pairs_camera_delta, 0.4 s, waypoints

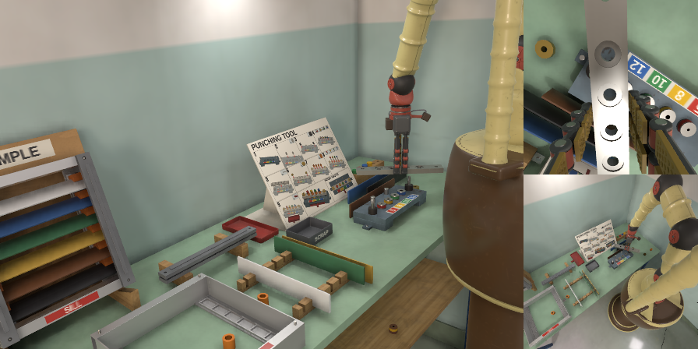R 463 -30 1594, 7 94 32, -13 33 -93, 40. Base. Camera 1483, -7 -94 -33

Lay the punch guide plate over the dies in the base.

position x=-26 y=+12 z=-41 rotation rx=-2.4 ry=-30.5 rz=-10.4 grip=-10 | base forward=+0 left=+0 turn_left=+0.0
